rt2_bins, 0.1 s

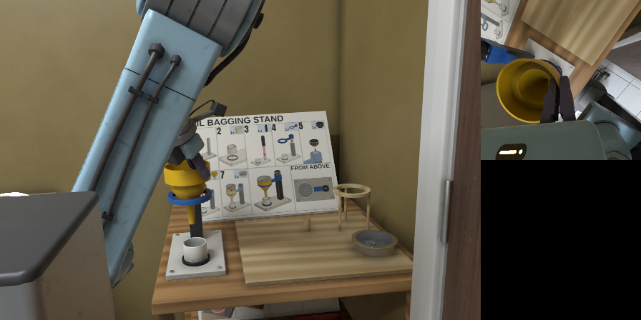R 394 -182 1062, 34 -38 -86, -74 -67 1, 3. Base. Camera -346 -194 1258, 97 -8 -23, -9 -99 -5

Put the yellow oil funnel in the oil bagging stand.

0 128 128 126 129 127 128 254 128 128 128
